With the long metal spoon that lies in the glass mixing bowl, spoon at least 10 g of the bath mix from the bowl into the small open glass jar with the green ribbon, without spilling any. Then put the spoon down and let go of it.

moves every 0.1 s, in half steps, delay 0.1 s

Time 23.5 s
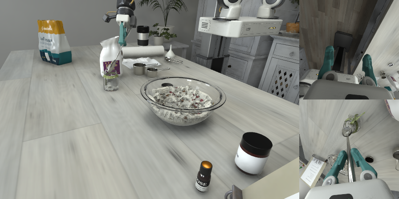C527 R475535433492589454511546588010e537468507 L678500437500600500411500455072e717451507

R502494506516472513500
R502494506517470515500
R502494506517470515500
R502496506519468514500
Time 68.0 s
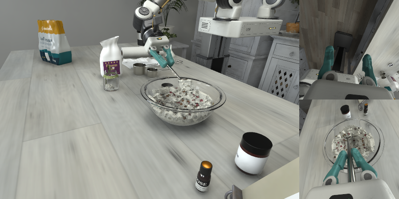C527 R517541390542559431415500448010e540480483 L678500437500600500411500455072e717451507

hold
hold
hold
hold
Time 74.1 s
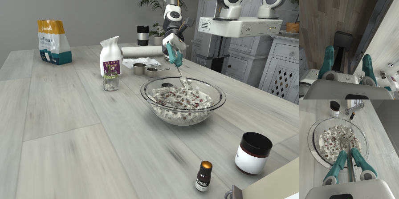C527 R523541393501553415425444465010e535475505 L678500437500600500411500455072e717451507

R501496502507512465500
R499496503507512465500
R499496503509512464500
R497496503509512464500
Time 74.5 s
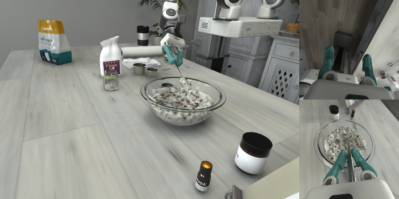C527 R523541393507557418411467469010e536471502 L678500437500600500411500455072e717451507

R499496503507512465500
R499498503506510467500
R501498502504510473500
R499496503503508481500
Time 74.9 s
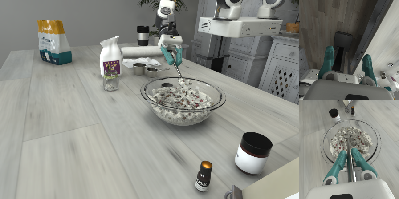C527 R522541393515558420403492476010e538469498 L678500437500600500411500455072e717451507

R501496504502504488500
hold
hold
R501498502500500500500
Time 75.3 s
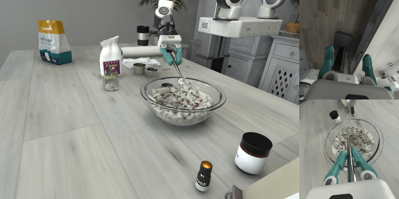C527 R522540393517558421402500478010e538469497 L678500437500600500411500455072e717451507

hold
hold
hold
hold
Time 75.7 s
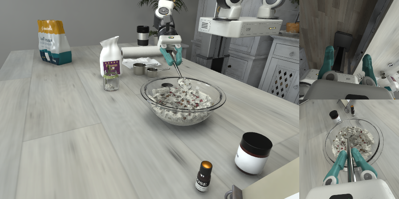C527 R522541393517559421402500478010e538469497 L678500437500600500411500455072e717451507

hold
hold
hold
hold
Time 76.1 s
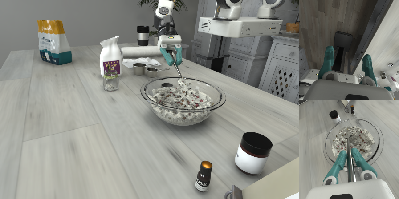C527 R522541393517558421402500478010e538469497 L678500437500600500411500455072e717451507

hold
hold
hold
hold
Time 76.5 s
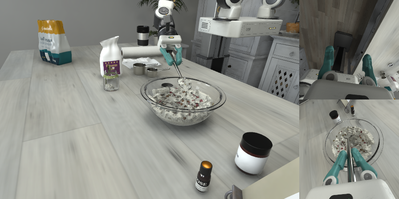C527 R522541393517558421402500478010e538469497 L678500437500600500411500455072e717451507

hold
hold
hold
hold
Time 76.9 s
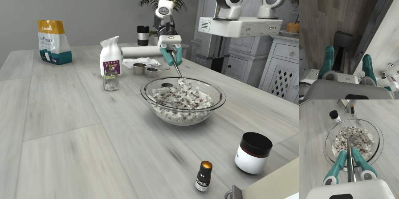C527 R522541393517558421402500478010e538469497 L678500437500600500411500455072e717451507

hold
hold
hold
hold
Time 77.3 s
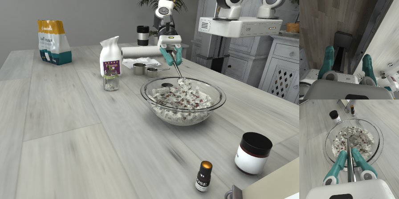C527 R522541393517558421402500478010e538469497 L678500437500600500411500455072e717451507

hold
hold
hold
hold
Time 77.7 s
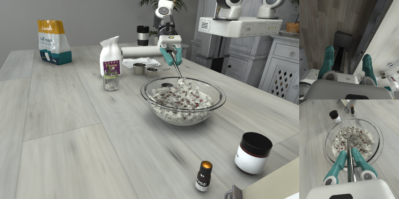C527 R522541393517558421402500478010e538469497 L678500437500600500411500455072e717451507

hold
hold
hold
hold
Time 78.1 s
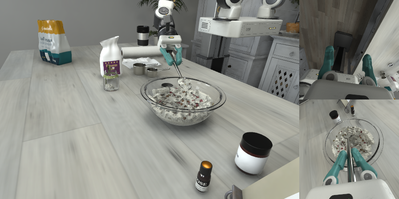C527 R522541393517558421402500478010e538469497 L678500437500600500411500455072e717451507

hold
hold
hold
hold
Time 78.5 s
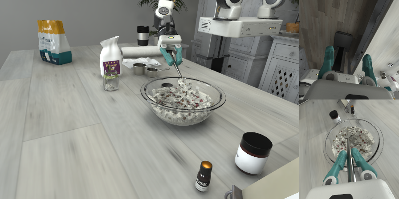C527 R522541393517558421402500478010e538469497 L678500437500600500411500455072e717451507

hold
hold
R500496506
R497494514500504500500
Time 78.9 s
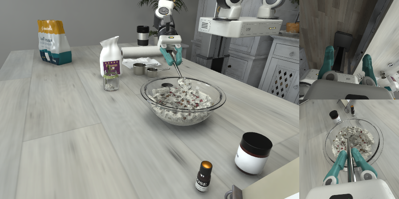C527 R522541393517558421402500478010e538469497 L678500437500600500411500455072e717451507

R494492522500506500500
R490490539500512500500
R483486554500516500500
R478482569499522498500
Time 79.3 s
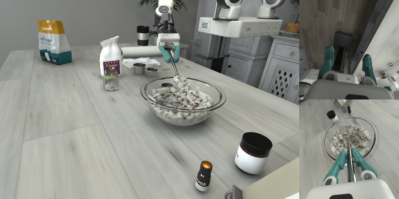C527 R520540399512559420401500485010e538467501 L678500437500600500411500455072e717451507

R476482574499524498500
R479486567500522500500
R482490552500520500500
R485492543500518500500e511480528
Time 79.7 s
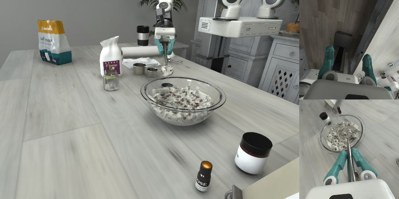C527 R515536413499559419400500501010e539462515 L678500437500600500411500455072e716451506

R484492541500518500500e515468511
R483494539500520500500e519460499
R483496539500520500500e519462494
R482496542500522500500e520462492
